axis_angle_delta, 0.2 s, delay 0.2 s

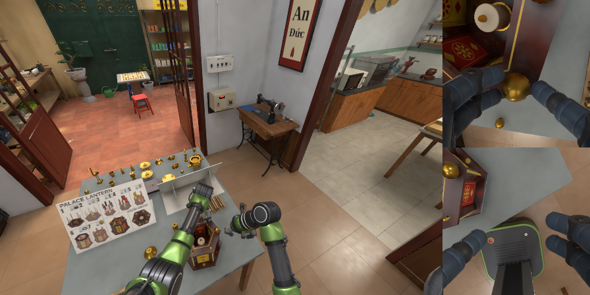R 463 -128 1096, 17 -2 -99, -9 -100 0, 53, tips 0 -36 145, 12 35 146, -12 34 146. L 622 18 986, -21 -6 -97, 95 22 -22, 25, tips 0 22 145, 12 -19 147, -12 -20 147. Base. Head -6 38. Camera 120 -10 1841, 78 -9 -62, -11 -99 0

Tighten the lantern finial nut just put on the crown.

right position: 0.0 0.0 0.0; rotation: -0.46 0.89 0.02 0.1; gripper: 5.3; index: 0.0 0.0 0.0; middle: 0.0 0.0 0.0
left position: -0.2 0.1 0.0; rotation: 0.01 0.01 1.00 59.6; gripper: 3.0; thumb: 0.0 0.2 0.0; index: 0.0 -0.4 0.0; middle: 0.0 -0.2 0.0
base: 0.0 0.0 0.0
